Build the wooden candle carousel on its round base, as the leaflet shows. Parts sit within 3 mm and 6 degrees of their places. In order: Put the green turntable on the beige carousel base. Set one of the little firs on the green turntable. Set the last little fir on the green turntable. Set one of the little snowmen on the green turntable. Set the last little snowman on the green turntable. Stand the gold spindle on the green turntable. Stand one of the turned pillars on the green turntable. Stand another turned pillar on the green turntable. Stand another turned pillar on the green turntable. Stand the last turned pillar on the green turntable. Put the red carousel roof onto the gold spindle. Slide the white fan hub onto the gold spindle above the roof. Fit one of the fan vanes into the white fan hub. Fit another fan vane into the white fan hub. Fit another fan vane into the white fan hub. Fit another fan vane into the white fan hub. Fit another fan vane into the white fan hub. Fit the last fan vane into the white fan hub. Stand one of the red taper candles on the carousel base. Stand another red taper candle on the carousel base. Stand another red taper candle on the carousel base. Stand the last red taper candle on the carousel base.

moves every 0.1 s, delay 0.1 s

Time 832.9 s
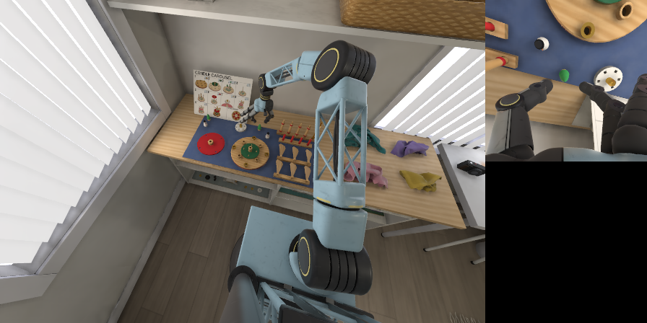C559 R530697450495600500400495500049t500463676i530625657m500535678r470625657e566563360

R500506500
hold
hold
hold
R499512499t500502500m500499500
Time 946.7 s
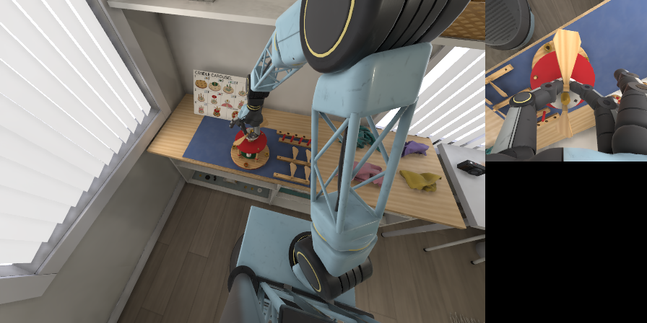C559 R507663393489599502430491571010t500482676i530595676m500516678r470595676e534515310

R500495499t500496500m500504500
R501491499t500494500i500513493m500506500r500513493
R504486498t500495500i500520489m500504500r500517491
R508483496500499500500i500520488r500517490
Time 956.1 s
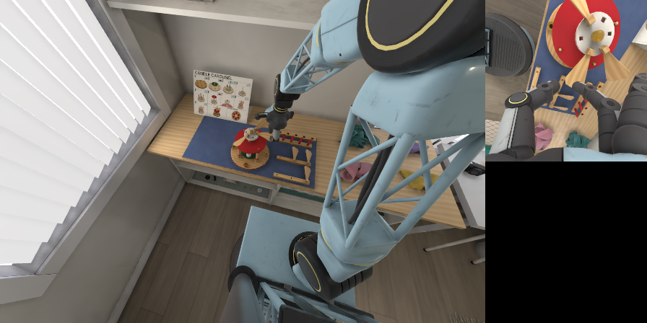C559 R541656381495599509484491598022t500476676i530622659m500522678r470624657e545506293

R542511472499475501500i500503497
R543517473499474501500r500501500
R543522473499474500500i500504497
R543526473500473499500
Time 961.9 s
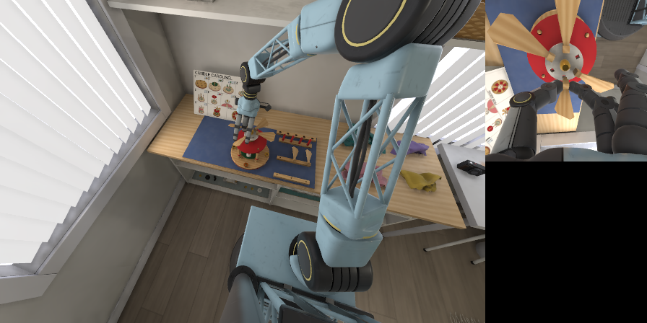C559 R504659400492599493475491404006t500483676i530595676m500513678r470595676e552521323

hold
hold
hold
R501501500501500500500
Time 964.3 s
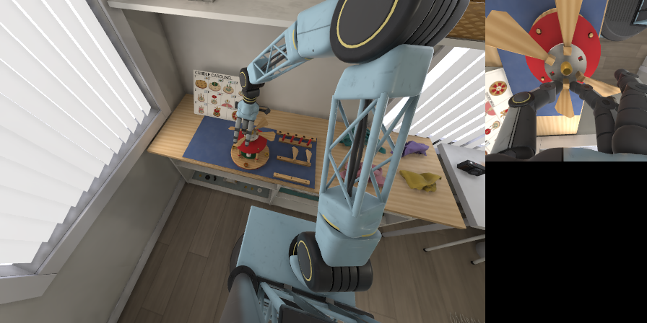C559 R504664400492600494475492403011t500481676i530595676m500516678r470595676e552522325

R501491500t500493500i500515492m500507499r500515492
R502484498500501500500t500495500i500520489r500520489
R506479495500503500500t500498500i500519488m500503500r500519488
R518481487500507501500i500513490r500515489
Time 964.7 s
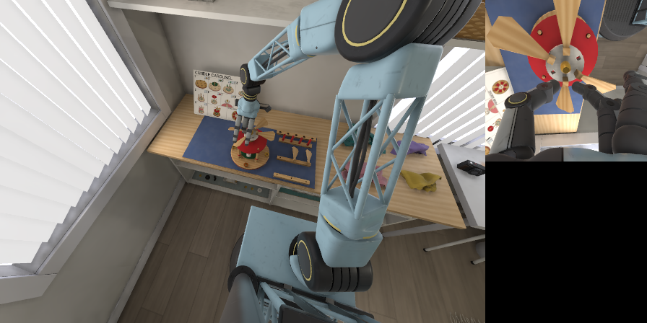C559 R505657399492600494473492404023t500476676i530614666m500522678r470614666e553519321

R530487478500513501500i500509492r500510492
R543496470500518501500i500507494r500506495
R550503466501521502500m500499500r500503497
R552510466501522502500e512484468
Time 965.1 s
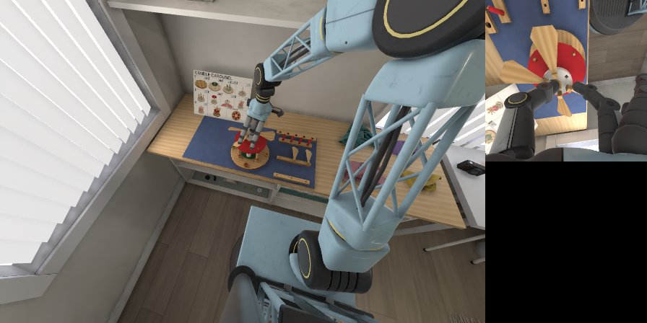C559 R522655388489599498451493413023t500476676i530624657m500522678r470623658e559511307

R552516468500523502500e509489475
R551524472500523501500e511494486
R551529477500523501500e513499495
R550534482500525500500e513503506
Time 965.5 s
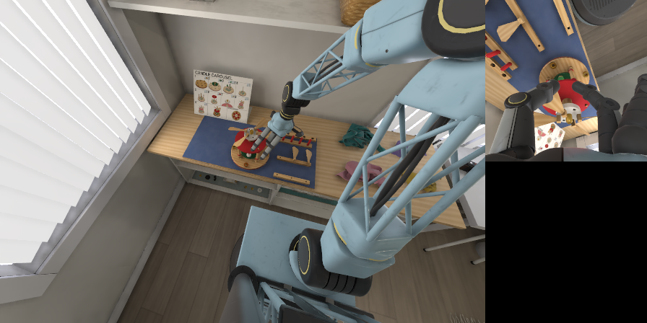C559 R544665376486599503424492436022t500476676i530625657m500521678r470624657e564508300

R547537488500526499500e514508516
R545540496499527499500e513513527
R544541504498529499500
R540541511496531499500
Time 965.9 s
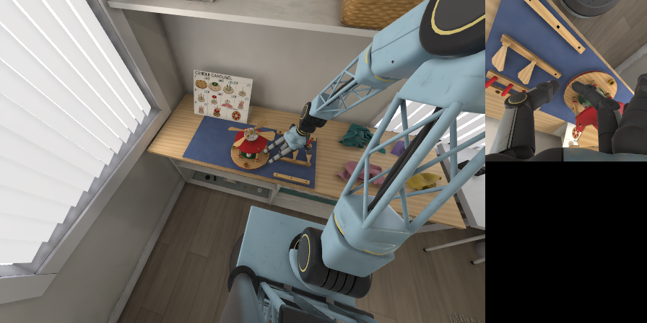C559 R564682374489599507404491472022t500476676i530625657m500521678r470624657e570514310

R537541517495532499500
R532541521495531499500
R526539521495527499500
R517535515497518500500
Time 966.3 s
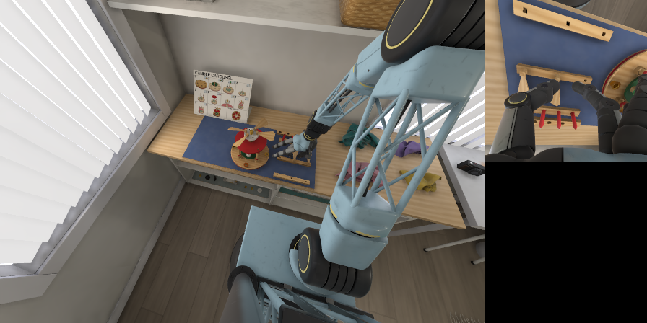C559 R579700381491600503402491518022t500476676i530625657m500521678r470624657e574527329

R508530509499509500500
R503521504
R499512501
R499505500
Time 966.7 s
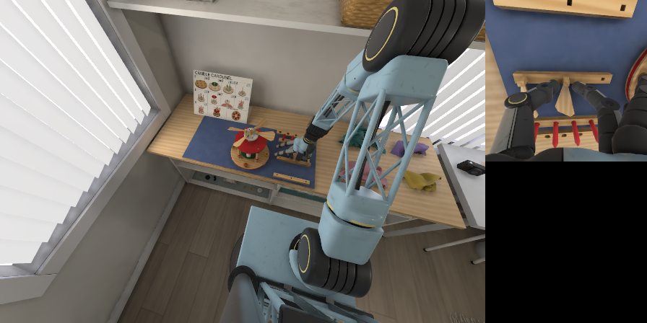C559 R581709384492600502404491526022t500476676i530625657m500521678r470624657e576535337

hold
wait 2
R500501500t500503500m500496500
R500501500499500500500t500505500m500495500
Rm500495500
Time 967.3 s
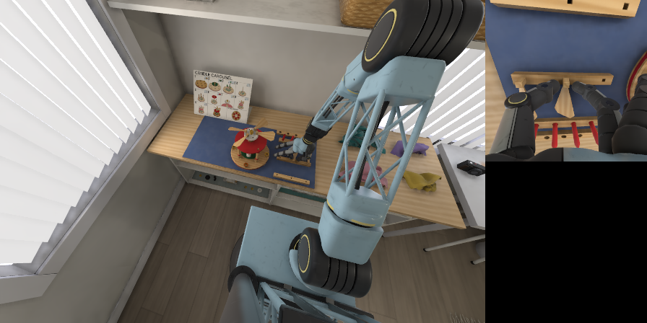C559 R581710384492600503404491526019t500477676i530625657m500520678r470624657e576535338

R500500500t500505500m500495500
Rt500505500m500495500
Rt500505500m500495500
Rt500501500m500497499
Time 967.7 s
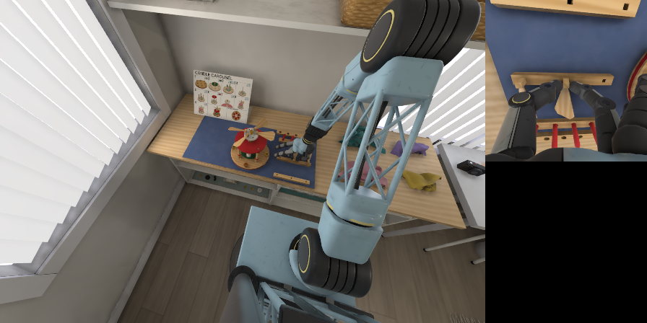C559 R581710384492600502404491526009t500482676i530625657m500515679r470624657e576535338

Rt500504498i500497503m500491496r500497503
Rt500507496i500493506m500486493r500493506
R500499500t500509496i500493506m500485493r500493506
R500492500t500509496i500492506r500492506e494495496
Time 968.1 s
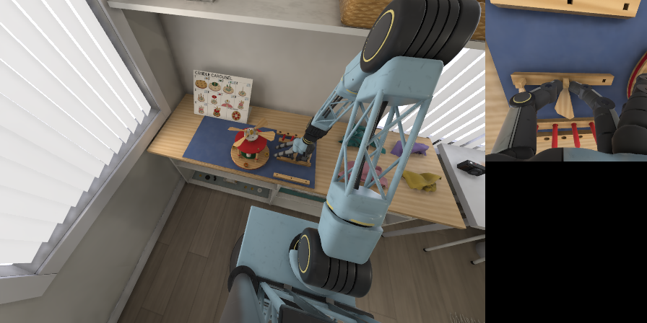C559 R581710384492600502404491526007t500483675i530620661m500513678r470620661e576535338

R500484501i500492506r500492506
R499473505500501500500i500492506r500492506
R498463512500502500500i500492505r500492505
R496456523500503500500i500492505r500492505
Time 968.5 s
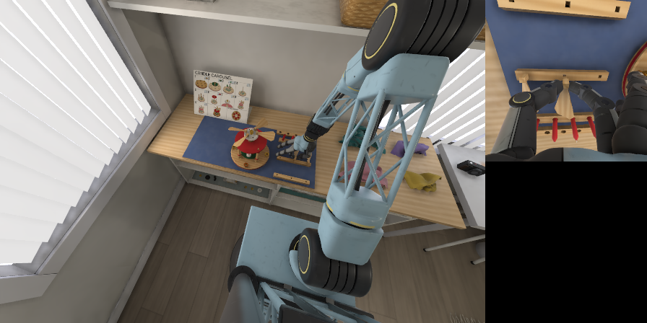C559 R580701385492600502404491527007t500483675i530611668m500513678r470611668e571529331

R493452533500504500500i500493504r500492505
R488452537500504500500i500492504r500492505e476487486
R483453536
R474454531501499499500i500494503r500497501
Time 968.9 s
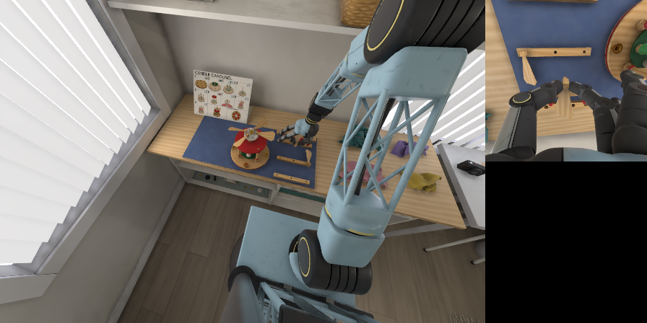C559 R576681399492600503406491532007t500483675i530601673m500513678r470601674e562522325

R467455524501495499500i500494503
R458458515501491500500r500499500
R452463508500488500500r500497501
R447469503500485500500
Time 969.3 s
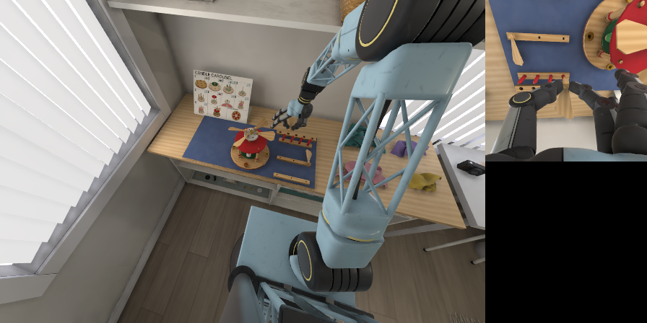C559 R561662408492600504403491523007t500483675i530595676m500513678r470598675e555517317

R443476499500483500500e482493487
R442482498501483500500e481495491
R440487498501482501500e483498495
R439493497500482501500
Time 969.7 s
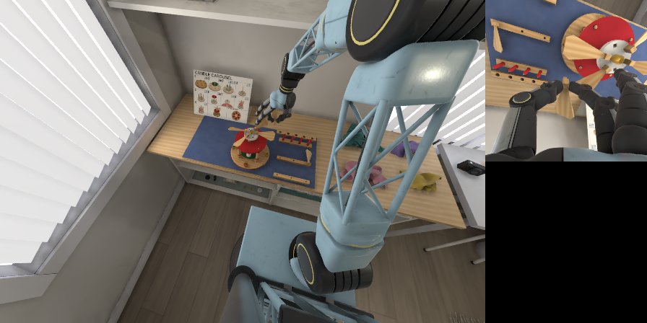C559 R536652408492600503400492498007t500483675i530595677m500513678r470596676e547515313

R441500496500483500500
R451509497500486500500
R463516498500490501500
R481518499500494501500
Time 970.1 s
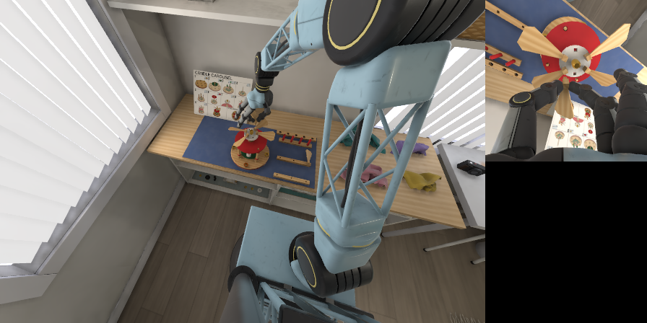C559 R513653406492600500404492475007t500483675i530595677m500513678r470596676e541517316

R492515500
R499510499
R501506500
hold
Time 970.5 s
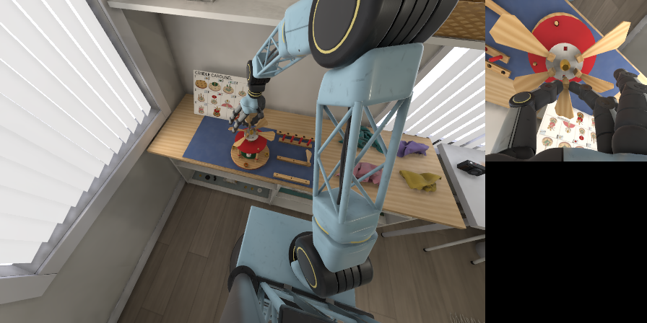C559 R509659406491600500405492471007t500483675i530595677m500513678r470596676e540519318

hold
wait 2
R501501500
R501503500501500500500
R500504500
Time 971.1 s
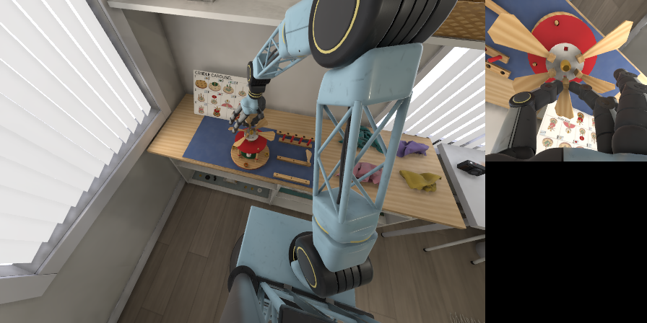C559 R509660406491600500405491471007t500483675i530595677m500513678r470596676e540519319

R500504500
R500504500
R501505500
R500505500
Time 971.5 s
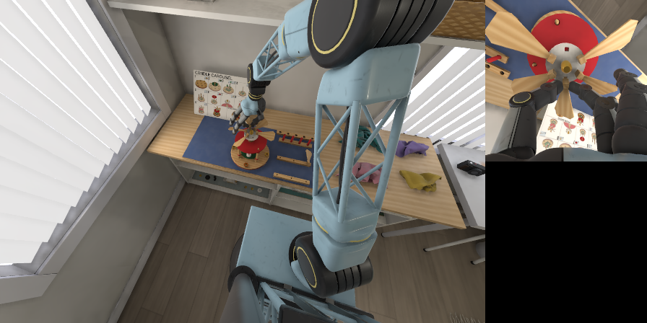C559 R509662406491600501405492471007t500483675i530595677m500513678r470596676e540520320

R500505500
R500504500
R500503500
hold
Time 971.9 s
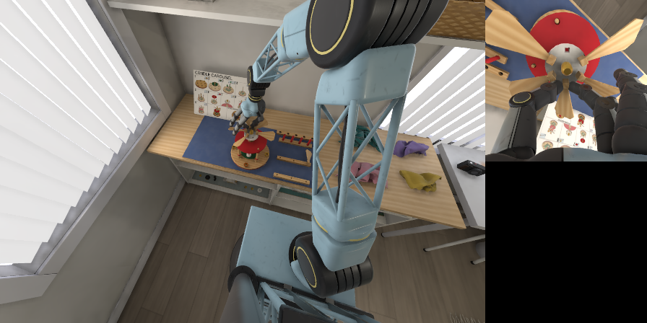C559 R509664406491600501405492471007t500483675i530595677m500513678r470596676e540521321

hold
hold
Rt500505499m500493498
R500499500t500501500m500499500
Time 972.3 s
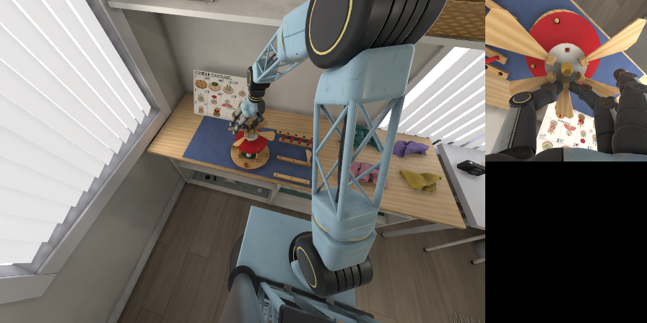C559 R509664406491600501405492471007t500483675i530595677m500513678r470596676e540521321

Rt500499500m500501500
hold
Rt500499499m500500499
R501499499t500499499m500501499
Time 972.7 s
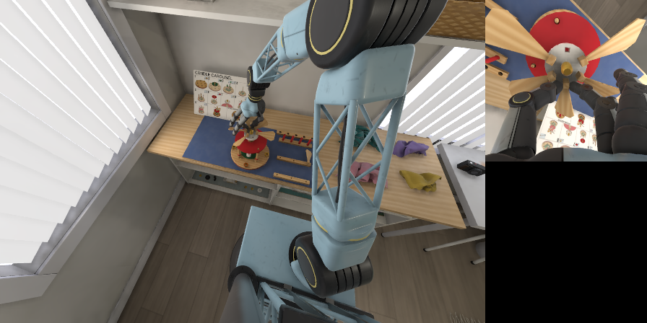C559 R509664406491600501405492471010t500482676i530595677m500515678r470596676e540521321

R501496499t500495500i500502499m500505500r500502499
R501492500t500493500i500516491m500507500r500515492
R503487500t500495500i500520488m500505500r500520489
R508484498500501500500t500498500i500519488r500519488
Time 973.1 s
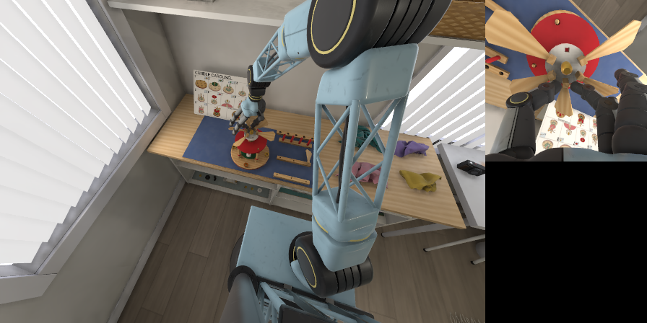C559 R510661406491600501405492471020t500477675i530603672m500520678r470605671e541519319

R522484495500504500500i500514490r500513490
R537487491500507500500i500510492r500506495
R551491488500510500500t500500501i500507494r500505496e516487481
R559492486501512500500r500505496e517487480
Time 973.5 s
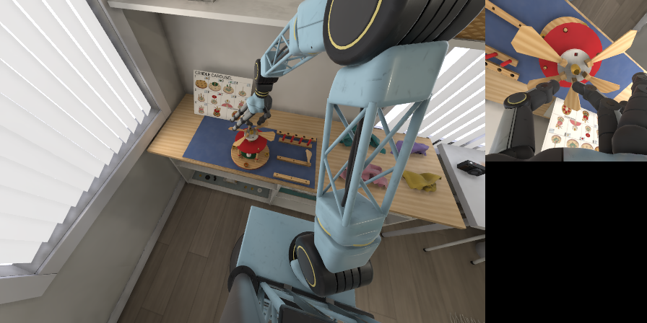C559 R521655403491600502403492478022t500476675i530621660m500522678r470619662e546514312

R561494485501512500500r500505496e519489481
R562497484500512500500e519491484
R562502483499512500500i500501499e518494488
R560507482500512500500e517496492
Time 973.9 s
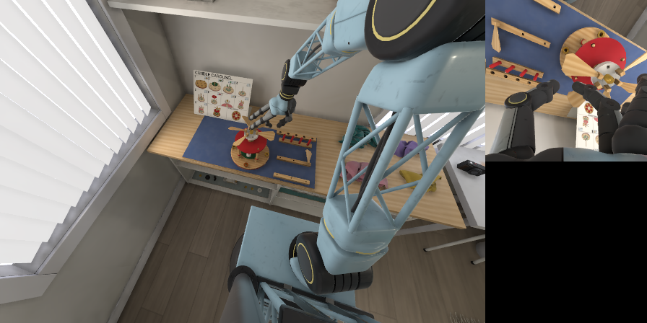C559 R548653397491599505400491497023t500476676i530624657m500522678r470624658e555510305

R560513482500511500500r500501499
R558517481499510500500
R557522480498509499500
R553527480498508499500
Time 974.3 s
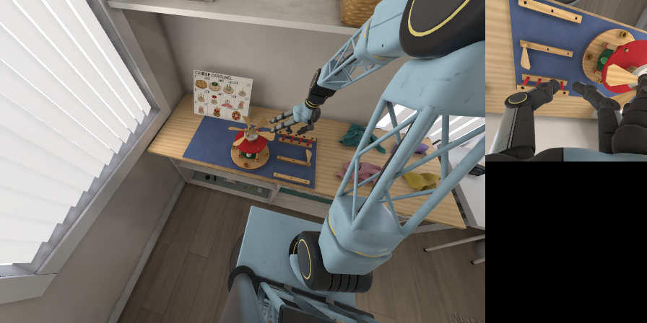C559 R574660389491599506401490513023t500476676i530624657m500522678r470625657e563510305

R548535481498507500500
R544541483498506500500
R536549485498505500500e522521532
R527555489499503500500
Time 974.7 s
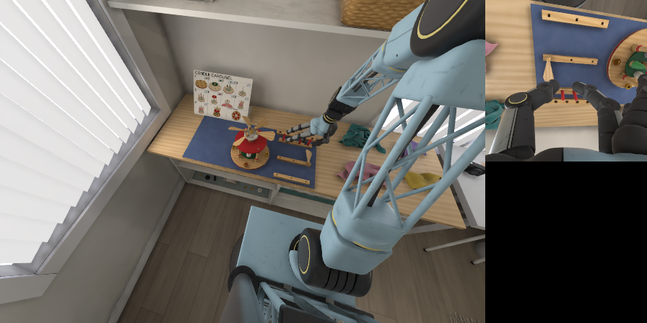C559 R594676381491600504403490523023t500476676i530624657m500522678r470625657e573517316

R517559493499502499500
R511557495
R505548497
R502536499
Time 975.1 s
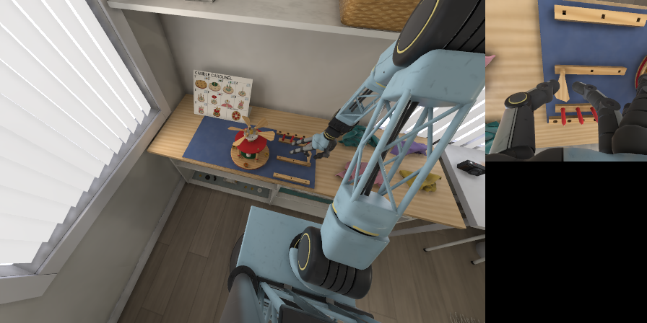C559 R601701378491600502404491526023t500476676i530624657m500522678r470625657e584530330

R500523500
R499513500
R499506500
hold
